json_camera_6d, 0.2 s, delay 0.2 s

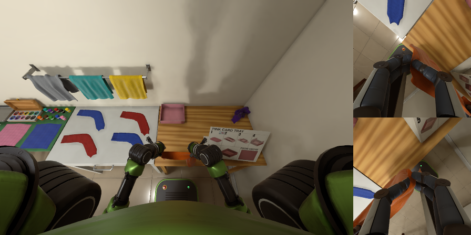R 112 223 730, 9 44 89, 76 55 -35, 0, tips 0 -5 142, 12 7 144, -12 6 145. L -115 219 730, -8 44 90, 81 -49 31, 0, tips 0 8 143, 12 -8 144, -12 -8 145. Base. Head 0 57. Camera 1020, 0 -54 -84
{"right": {"position": [0.112, 0.223, 0.730], "rotation": [0.641, -0.710, 0.290, 0.762, 0.547, -0.346], "gripper": 0.000, "thumb": [0.000, -0.005, 0.142], "index": [0.012, 0.007, 0.144], "middle": [-0.012, 0.006, 0.145]}, "left": {"position": [-0.115, 0.219, 0.730], "rotation": [-0.579, -0.752, 0.316, 0.812, -0.494, 0.312], "gripper": 0.000, "thumb": [0.000, 0.008, 0.143], "index": [0.012, -0.008, 0.144], "middle": [-0.012, -0.008, 0.145]}, "base": [0.000, 0.000, 0.000], "head": [-0.001, 1.002]}

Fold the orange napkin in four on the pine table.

{"right": {"position": [0.114, 0.270, 0.740], "rotation": [0.641, -0.710, 0.292, 0.763, 0.546, -0.345], "gripper": 0.000, "thumb": [0.000, 0.008, 0.135], "index": [0.012, -0.004, 0.139], "middle": [-0.012, -0.004, 0.139]}, "left": {"position": [-0.118, 0.267, 0.740], "rotation": [-0.579, -0.752, 0.314, 0.811, -0.492, 0.317], "gripper": 0.000, "thumb": [0.000, -0.006, 0.135], "index": [0.012, 0.002, 0.139], "middle": [-0.012, 0.003, 0.139]}, "base": [0.000, 0.000, 0.000], "head": [0.000, 1.002]}
